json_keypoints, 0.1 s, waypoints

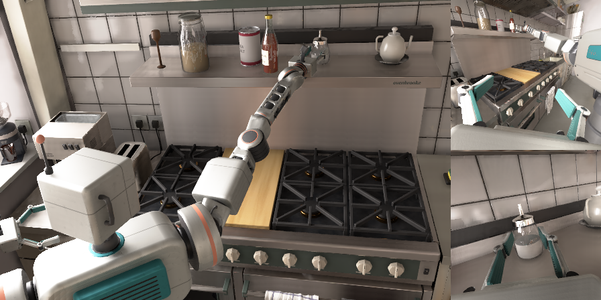R 525 -1069 594, 52 -85 9, -85 -52 0, 62. L 418 122 286, 1 -100 -7, -96 1 -27, 144. Camera -968 56 1252, 78 -34 -52, -45 -89 -9
{"right": {"points": [462.5, -967.3, 582.5, 559.8, -1047.9, 593.8, 490.0, -1090.6, 593.6]}, "left": {"points": [416.3, 241.9, 294.6, 338.7, 122.8, 264.5, 496.8, 121.7, 308.2]}}

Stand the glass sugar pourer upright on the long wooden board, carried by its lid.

{"right": {"points": [461.4, -968.8, 581.8, 557.3, -1049.5, 594.6, 492.3, -1090.3, 594.4]}, "left": {"points": [416.4, 241.7, 294.1, 338.8, 122.6, 264.0, 496.9, 121.5, 307.7]}}
